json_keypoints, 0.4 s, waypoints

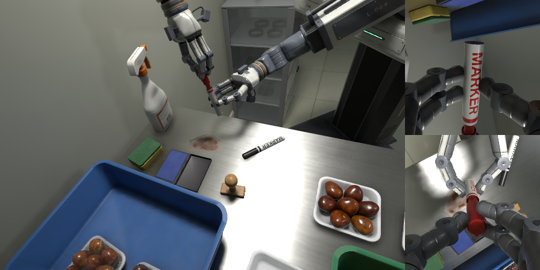R 656 82 217, -11 32 -94, -38 86 34, 6, tips 0 -11 144, 12 12 146, -12 11 146. L 635 107 124, 95 32 -6, -30 92 27, 12, tips 0 14 143, 12 -15 145, -12 -15 145. Camera 765 595 545, -9 -67 -74, -93 32 -18
{"right": {"points": [669.3, 42.9, 329.7, 661.4, 70.5, 212.5, 651.6, 92.7, 221.2], "thumb": [0.0, -11.5, 144.4], "index": [11.5, 11.9, 145.8], "middle": [-11.5, 10.8, 145.9]}, "left": {"points": [521.8, 68.8, 130.5, 630.5, 122.0, 128.0, 640.0, 92.8, 119.5], "thumb": [0.0, 13.9, 143.1], "index": [11.5, -15.0, 145.2], "middle": [-11.5, -15.1, 145.2]}}

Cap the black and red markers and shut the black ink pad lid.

{"right": {"points": [667.0, 45.2, 325.4, 659.3, 74.0, 208.8, 651.5, 91.2, 215.3], "thumb": [0.0, 9.3, 133.7], "index": [11.5, -5.7, 137.9], "middle": [-11.5, -6.9, 137.2]}, "left": {"points": [521.8, 68.7, 130.5, 632.3, 116.5, 126.4, 638.2, 98.2, 121.1], "thumb": [0.0, -3.8, 134.7], "index": [11.5, 0.2, 139.1], "middle": [-11.5, 0.1, 139.0]}}
